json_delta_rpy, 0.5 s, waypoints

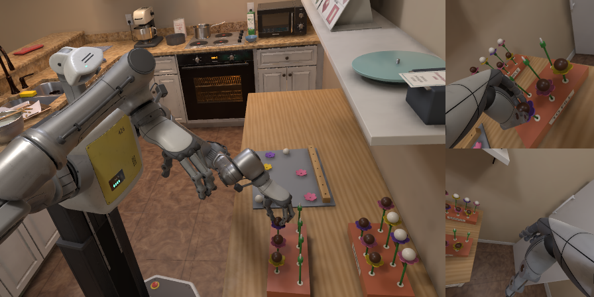R 466 -199 1347, 0 0 -100, 95 -32 0, 104, tips 9 -10 133, 25 112 135, 7 113 135, -11 113 131. L 602 120 944, 1 0 -100, -98 21 -1, 19, tips 15 -31 134, 25 -66 136, 7 -68 135, -11 -47 60. Base. Camera 754 -713 1776, -31 79 -53, 95 30 -11

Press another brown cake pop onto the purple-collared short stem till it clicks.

{"right": {"position": {"x": -1.5, "y": -0.5, "z": 0.5}, "rotation": {"roll": 0.0, "pitch": -0.1, "yaw": 0.0}}, "left": {"position": {"x": -1.2, "y": -0.2, "z": 9.2}, "rotation": {"roll": -0.1, "pitch": 0.3, "yaw": 0.8}, "grip": 0.04, "thumb": {"thumb_x": 1.0, "thumb_y": -16.8, "thumb_z": -5.1}, "index": {"index_x": -1.5, "index_y": 8.0, "index_z": -3.3}, "middle": {"middle_x": 0.0, "middle_y": 8.1, "middle_z": -2.8}, "ring": {"ring_x": 0.0, "ring_y": 0.7, "ring_z": 0.3}}, "base": {"forward": 0.4, "left": 0.2, "turn_left": 0.0}}
